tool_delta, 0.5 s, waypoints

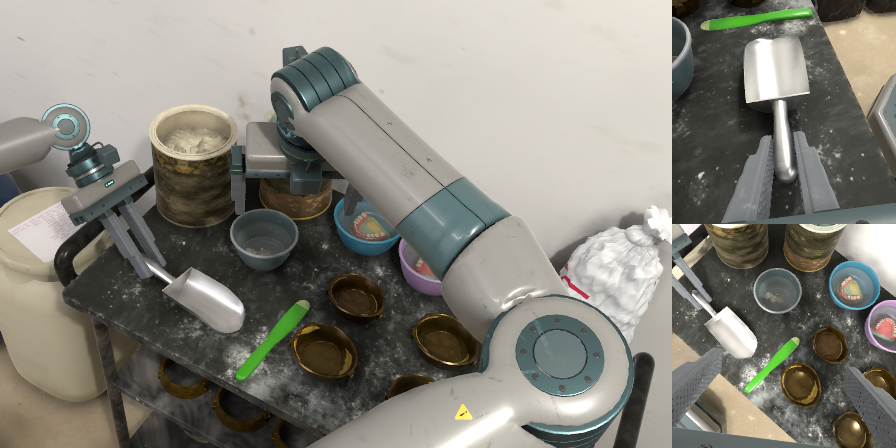R 14 647 684, -3 92 38, 100 0 9, 128. L -212 934 811, 53 75 -41, -54 -8 -84, 21. Camera 961, 7 70 71, 99 -10 0

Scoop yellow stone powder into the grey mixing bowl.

R500500500 L511501473501496500524
